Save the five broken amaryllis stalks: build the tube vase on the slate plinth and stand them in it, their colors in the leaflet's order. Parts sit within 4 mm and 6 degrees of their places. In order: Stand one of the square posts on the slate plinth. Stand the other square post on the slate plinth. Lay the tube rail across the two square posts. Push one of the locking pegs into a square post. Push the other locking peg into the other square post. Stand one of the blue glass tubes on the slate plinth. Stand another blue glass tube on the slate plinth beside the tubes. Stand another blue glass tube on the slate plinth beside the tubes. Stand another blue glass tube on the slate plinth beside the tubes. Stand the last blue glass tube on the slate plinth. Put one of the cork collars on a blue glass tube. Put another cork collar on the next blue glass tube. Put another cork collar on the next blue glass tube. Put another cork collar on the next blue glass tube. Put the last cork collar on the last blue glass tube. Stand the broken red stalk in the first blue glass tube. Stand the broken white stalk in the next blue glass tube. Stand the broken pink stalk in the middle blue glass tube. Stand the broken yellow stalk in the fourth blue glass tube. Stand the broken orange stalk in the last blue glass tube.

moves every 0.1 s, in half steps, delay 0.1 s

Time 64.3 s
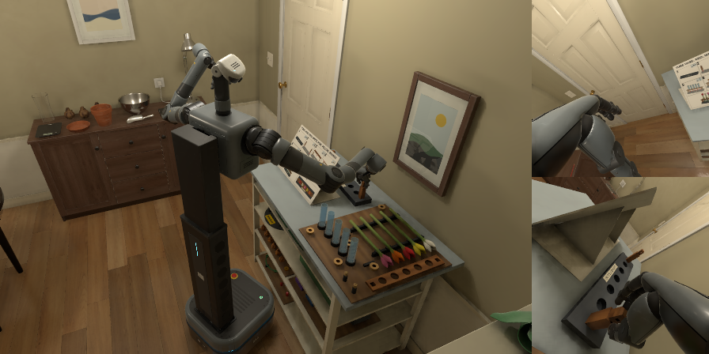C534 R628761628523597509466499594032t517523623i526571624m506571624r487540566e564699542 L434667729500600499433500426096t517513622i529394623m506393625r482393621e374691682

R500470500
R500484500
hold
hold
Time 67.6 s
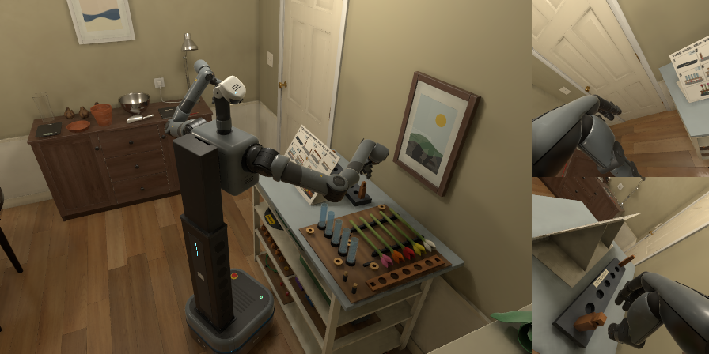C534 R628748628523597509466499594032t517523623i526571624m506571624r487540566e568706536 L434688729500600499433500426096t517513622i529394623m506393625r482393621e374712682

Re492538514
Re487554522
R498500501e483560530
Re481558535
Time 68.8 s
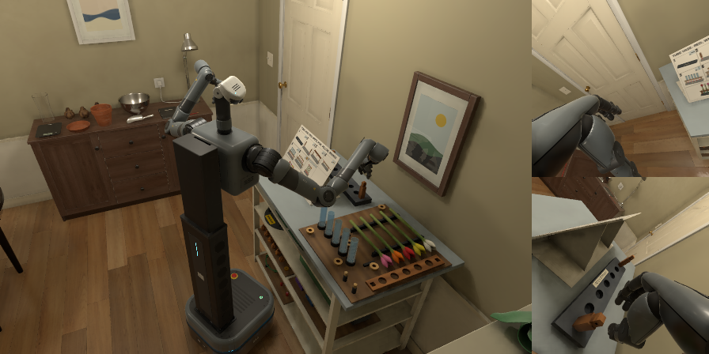C534 R628748628523597509467499594032t517523623i526571624m506571624r487540566e561728552 L434688729500600499433500426096t517513622i529394623m506393625r482393621e374712682

Rt500491502i501510502m500492496
Rt500479502i502522502m500477478
Rt500471499i503527499m500475463
Rt500473497i502523497m500484462
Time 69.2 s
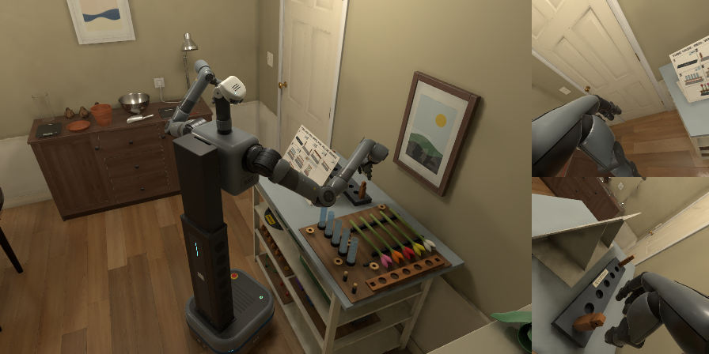C534 R628748628524597509466499594045t517509625i527587627m506555611r487540566e561728552 L434688729500600499433500426096t517513622i529394623m506393625r482393621e374712682

Rm500494476
Rm500497489
Rm500498494
Ri500501500m500500495
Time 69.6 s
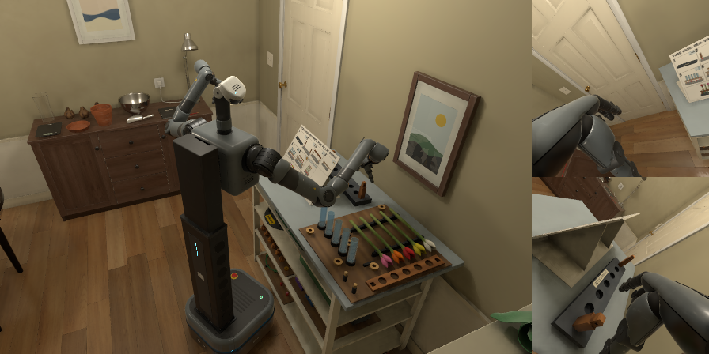C534 R628748628524597509466499594070t517487622i529605624m506543579r487540566e561728552 L434688729500600499433500426096t517513622i529394623m506393625r482393621e374712682

R501502487501504502500
R506506464501512502500
R511512436501522504500
R514514412504530505500
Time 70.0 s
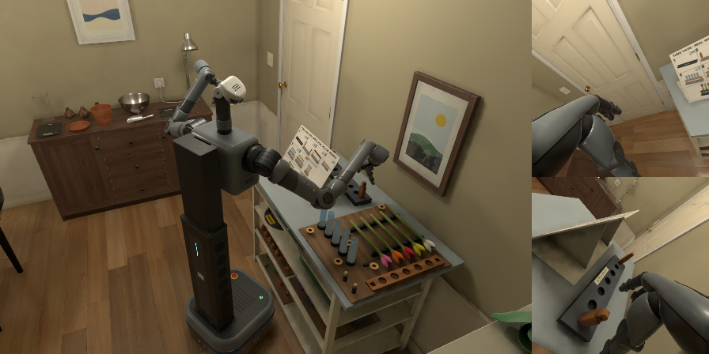C534 R629749623523597508472499596071t517487622i529606624m506544575r487540566e560729549 L434689730500600499433500426096t517513622i529394623m506393625r482393621e374712682

R518518398504534505500
R518520393502538506500
R517520396502538506500
R516518398502538506500
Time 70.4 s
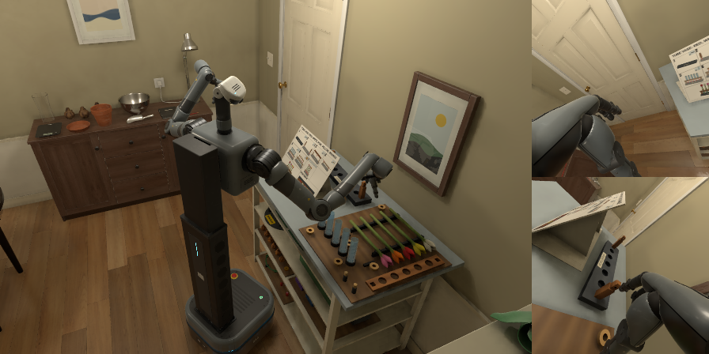C534 R633753600521598505499495600071t517487622i529605624m506544575r487540566e553734536 L434688729500600499433500426096t517513622i529394623m506393625r482393621e374712682

R516518400503538508500
R519518401502538506500e467514469
R517520402502538506500
R517518402502538506500
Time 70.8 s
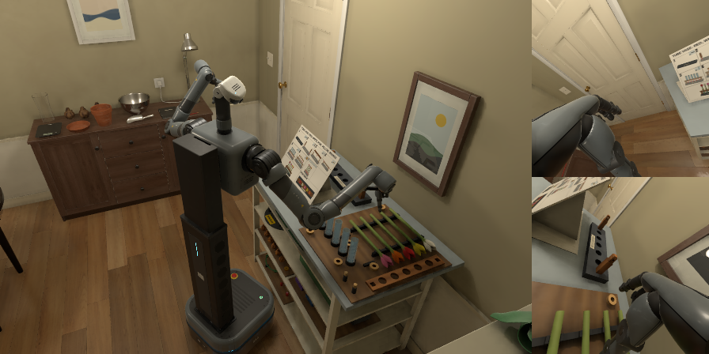C534 R636757579517598502527493596071t517487622i529605624m506544575r487540566e546737527 L434688729500600499433500426096t517513622i529394623m506393625r482393621e374712682

R517518402502538506500
R517518402502538506500
R517518402502538506500
R518518404502538506500
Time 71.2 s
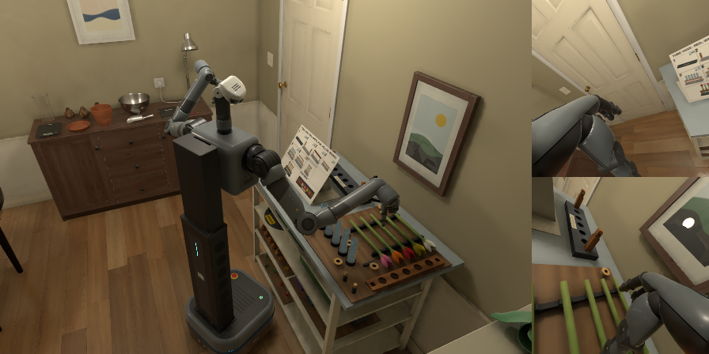C534 R640761557513599500554493584071t517487622i529605624m506544575r487540566e540739521 L434688729500600499433500426096t517513622i529394623m506393625r482393621e374712682

R517518402502538506500
R516518400502538506500
R518518398502538506500
R518518398500538506500
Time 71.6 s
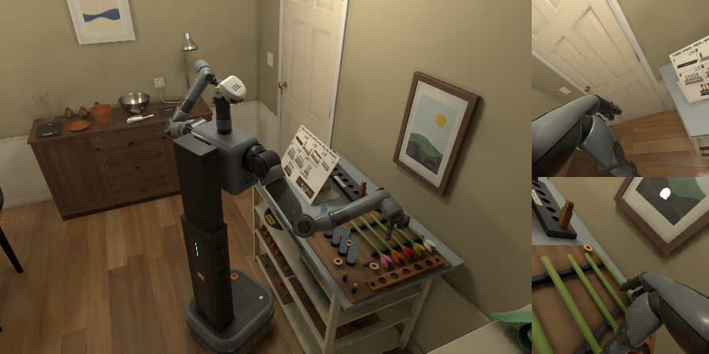C534 R643765535508600500575494565071t517487622i529605624m506544575r487540566e537739517 L434688729500600499433500426096t517513622i529394623m506393625r482393621e374712682

R519518395500538506500
R518518393502538506500
R518524399501536504500
R516532411501532504500
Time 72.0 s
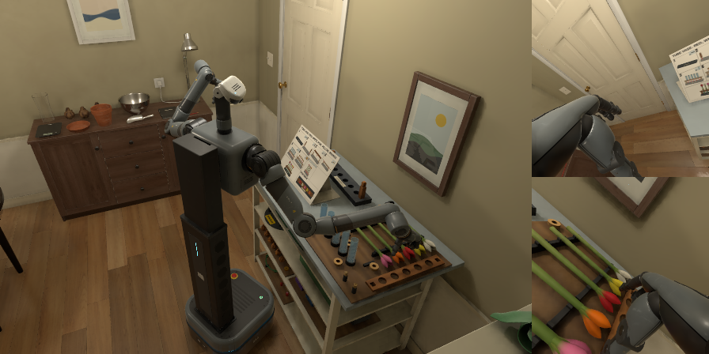C534 R647769512503600501591497541071t517487622i529605624m506544575r487540566e538736515 L434688729500600499433500426096t517513622i529394623m506393625r482393621e374712682

R510540435501522502500
R505542466498512501500
R503532490
R500516500
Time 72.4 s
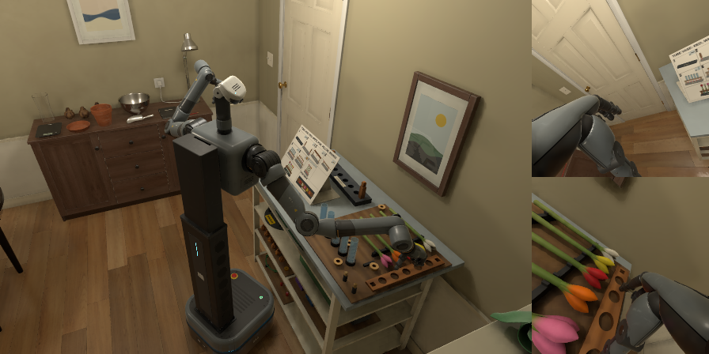C534 R649778501501600501596499528071t517487622i529605624m506544575r487540566e541734515 L434688729500600499433500426096t517513622i529394623m506393625r482393621e374712682

R501502502
hold
hold
hold
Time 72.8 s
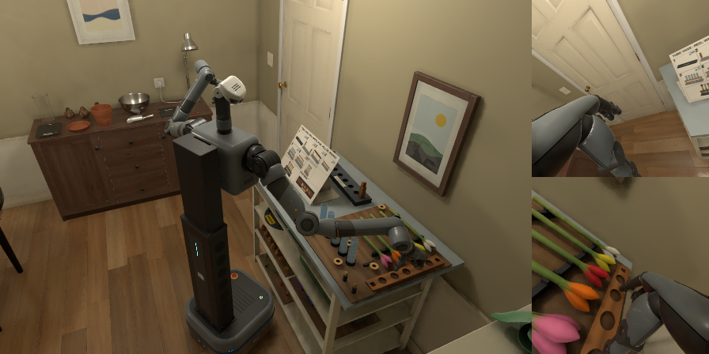C534 R649779501501600501596499528071t517487622i529605624m506544575r487540566e541734515 L434688729500600499433500426096t517513622i529394623m506393625r482393621e374712682

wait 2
R500504500
R499520498
R499536498499500498500
R499540498
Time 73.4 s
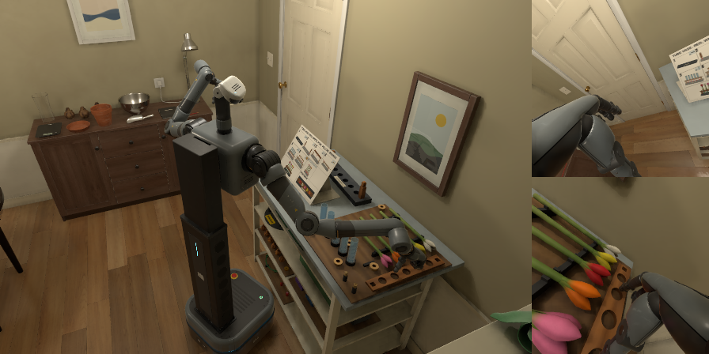C534 R649781501501600500596499528071t517487622i529605624m506544575r487540566e541734515 L434688729500600499433500426096t517513622i529394623m506393625r482393621e374712682

R499534498
R500520500
R500508500
hold
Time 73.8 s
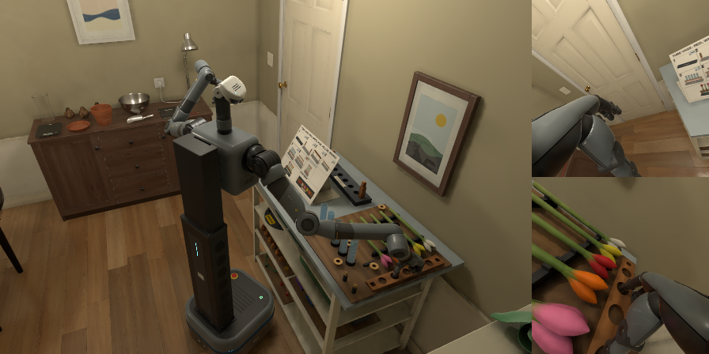C534 R649787501502600500596498528071t517487622i529605624m506544575r487540566e541735517 L434688729500600499433500426096t517513622i529394623m506393625r482393621e374712682

hold
Rt500504501i500499500
Rt500511502i499494501
Ri499489501
Rt500508501i499492501
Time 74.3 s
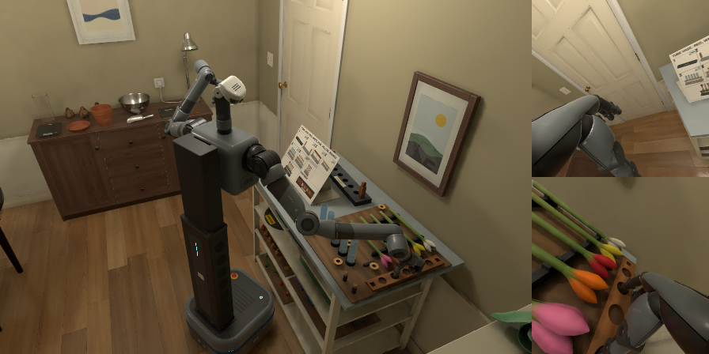C534 R649788500502600500596498528062t517494623i529601624m506544575r487540566e541735517 L434688729500600499433500426096t517513622i529394623m506393625r482393621e374712682

Rt500499500
Rt500511502i499490502m500500499r500500499
Rt501522502i499480502m500500497r500500497
Rt501531501i498473501
Ri498473501m500500497r500500497
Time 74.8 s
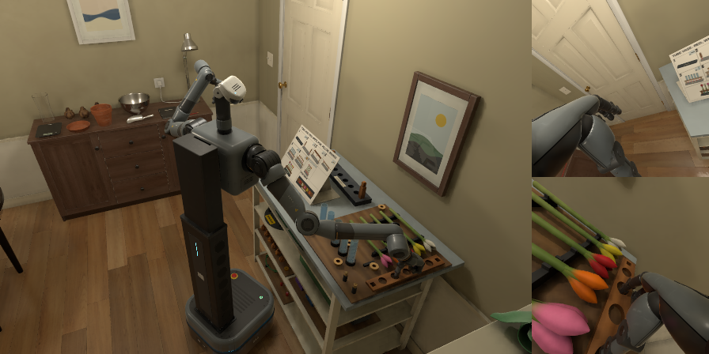C534 R649788500502600500596498528057t516496624i528596625m506544574r487540565e541735517 L434688729500600499433500426096t517513622i529394623m506393625r482393621e374712682

Rt503529500i498472500m500500497r500500497
Rm500500497
Rm500500497r500500497
hold
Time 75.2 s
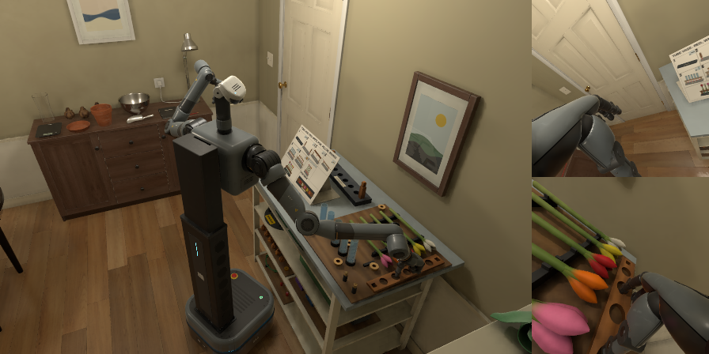C534 R649788500502600500596498528056t514498624i528596625m506544570r487540561e541735517 L434688729500600499433500426096t517513622i529394623m506393625r482393621e374712682

Rt505528501m500500497r500500497
R500484500
R500460500
R500432500m500500497r500501499
R498410501
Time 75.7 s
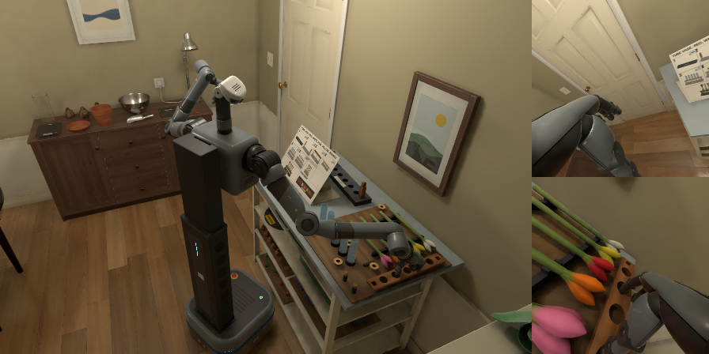C534 R649784500502600500596498528056t516497624i528596625m506544566r487540558e541735516 L434688729500600499433500426096t517513622i529394623m506393625r482393621e374712682

R500392500
R500388500t504529501m500501499r500501499
R500390511500498500500
R496394525500494500500
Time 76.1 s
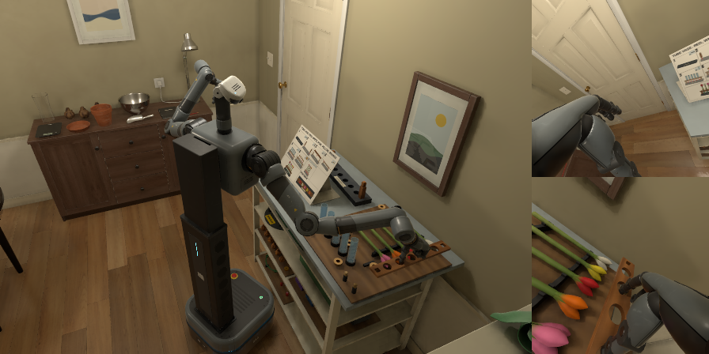C534 R649762500503600500596498528056t516497624i528596625m506544564r487542557e541731512 L434688729500600499433500426096t517513622i529394623m506393625r482393621e374712682

R491410550501488502500
R484434578501482502500
R479462599501476502500e504514516
R478486608501472502500
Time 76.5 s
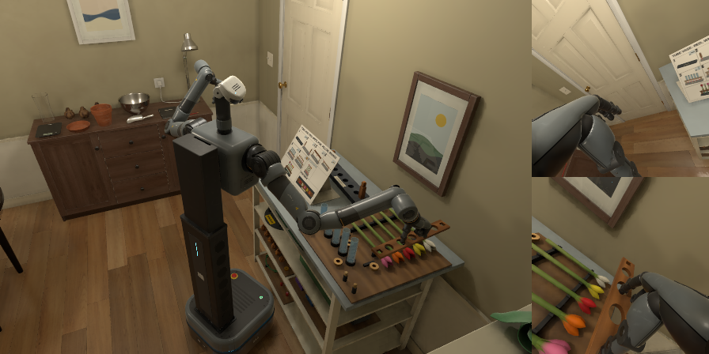C534 R647743511502600500593498536057t516497624i528596625m506545563r487542557e542728511 L434688729500600499433500426096t517513622i529394623m506393625r482393621e374712682

R479498610502472499500
R479500610502472499500
R479500610501472502500
R477500611501470502500
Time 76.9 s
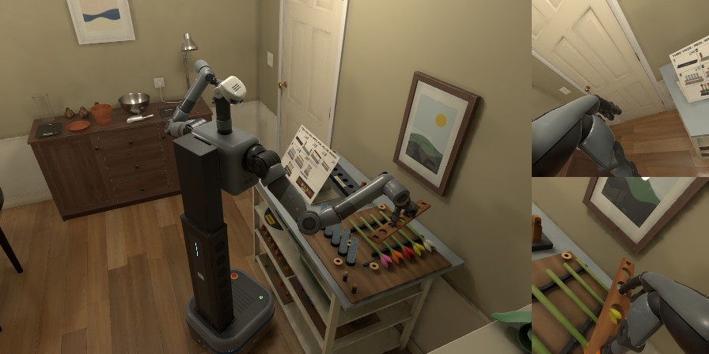C534 R643741534503600500584497554057t516497624i528596625m506545563r487542557e542732515 L434688729500600499433500426096t517513622i529394623m506393625r482393621e374712682

R477500611503470501500
R479500610503472501500
R479500610500472500500t505529500r500501500
R478500608500470500500
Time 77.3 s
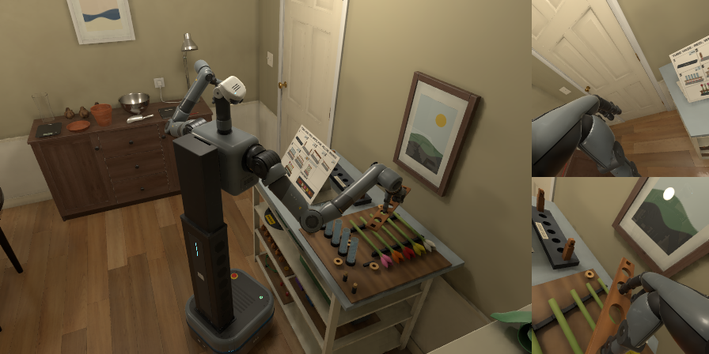C534 R638741558502600501571498571057t516497624i528596625m506545563r487542557e545734520 L434688729500600499433500426096t517513622i529394623m506393625r482393621e374712682

R478498608503470501500
R478500608503470501500
R478500608500470500500
R478498608500470500500
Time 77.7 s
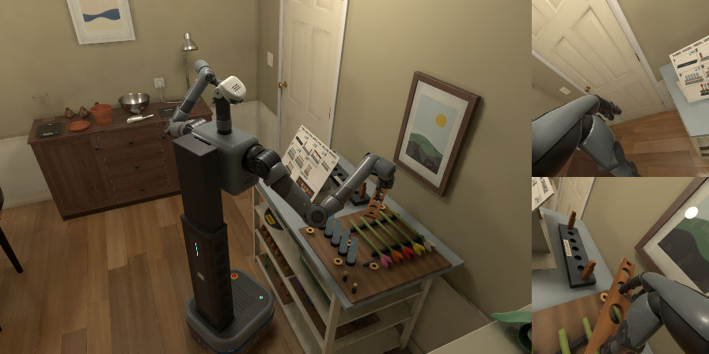C534 R633742582501600501553498585057t517497624i528596625m506545563r486543557e550734527 L434688729500600499433500426096t517513622i529394623m506393625r482393621e374712682

R476498609502470499500
R476500609502472499500
R478500608501472502500
R479498610501470502500
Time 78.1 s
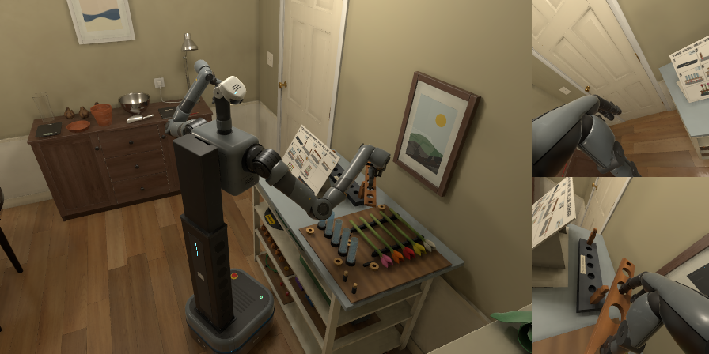C534 R628742606501600501533499594057t517497624i528596625m506545563r486543557e555732537 L434688729500600499433500426096t517513622i529394623m506393625r482393621e374712682

R478498608502470499500
R478498608502472499500
R478498608502474499500
R478498608502474499500
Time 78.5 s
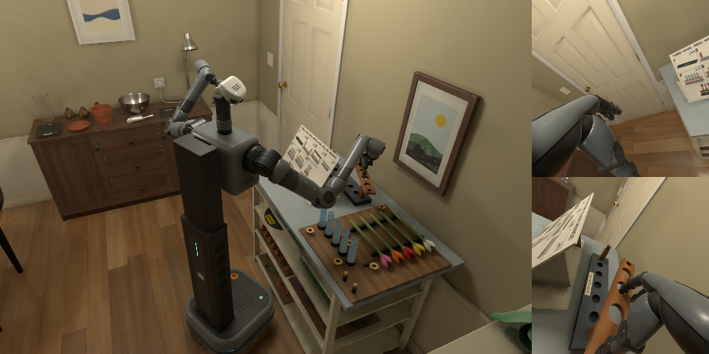C534 R623742630500600501511499599057t517497624i528596625m506545563r486543557e561728552 L434688729500600499433500426096t517513622i529394623m506393625r482393621e374712682

R478498608502472499500
R478498608502472499500
R479502604500476500500
R481510594500478500500
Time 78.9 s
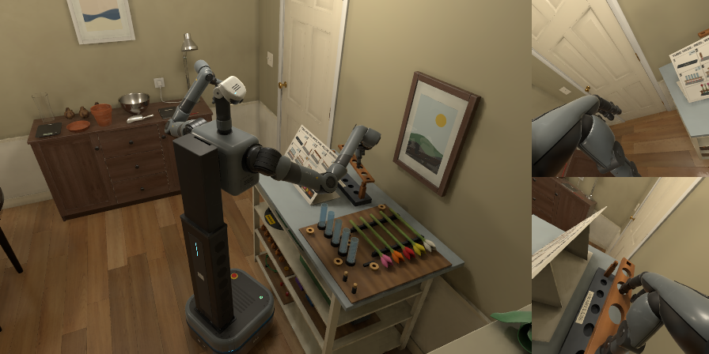C534 R619742653500600501490499600057t517497624i528596625m506545563r486543557e564721570 L434688729500600499433500426096t517513622i529394623m506393625r482393621e374712682

R486520567502484499500
R493530534502492499500
R499528509
hold
